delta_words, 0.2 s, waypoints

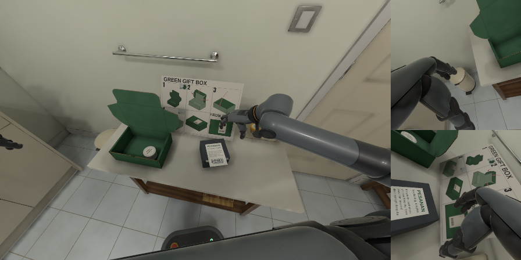R 166 437 391, 5 99 13, -76 -5 65, 82, tips 17 -3 124, 28 96 125, 6 96 125, -13 40 66. L -526 312 161, 0 100 0, 14 0 -99, 96, tips 17 13 122, 29 -106 123, 6 -107 125, -13 -40 67. Base. Head -8 48. Camera 580, 0 74 67, 100 0 0

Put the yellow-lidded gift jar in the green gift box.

R right 50 down 5 away 18 tipaway 1 cw 4 tipright 1 close 1t500500500i500500500m500500500r500500500 L right 0t500500500r500500500 B500500500
